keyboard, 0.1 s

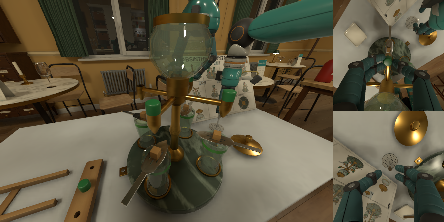R 215 203 381, 0 100 0, -44 0 -90, 30, tips 0 -24 145, 12 23 147, -12 23 147. L 69 64 322, -4 100 1, 90 4 -44, 15, tips 0 17 145, 12 -15 146, -12 -16 147. Base. Head 1 30. Camera 301, 0 50 87, 100 0 0

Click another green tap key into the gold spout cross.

L> a1 r8 z9 thumb 0 4 0 index 0 -5 0 middle 0 -5 0
